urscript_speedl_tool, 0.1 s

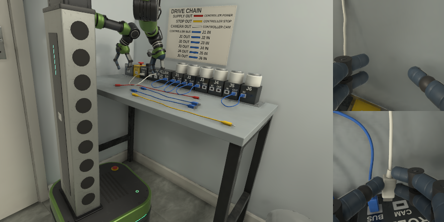R -50 162 1207, -6 99 13, -78 -13 61, 8, tips 0 -13 144, 12 12 146, -12 13 146. L -270 159 1299, 5 100 1, -97 4 25, 46, tips 0 32 145, 12 -31 146, -12 -31 146. Base. Camera 1062, 3 32 95, 100 -8 0

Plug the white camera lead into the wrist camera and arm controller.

speedl(in_tool([-0.056, 0.019, 0.079, 0.02, 0.04, -0.38]), a=5) # right
rq_move(255) # right
set_thumb([0.000, 0.000, 0.000]) # right
set_index([0.000, 0.000, 0.000]) # right
set_middle([0.000, 0.000, 0.000]) # right
speedl(in_tool([0.063, 0.106, -0.003, -0.08, 0.04, -0.61]), a=5) # left
rq_move(161) # left
set_thumb([0.000, 0.000, 0.000]) # left
set_index([0.000, 0.000, 0.000]) # left
set_middle([0.000, 0.000, 0.000]) # left
set_base([0.000, 0.000, 0.00])
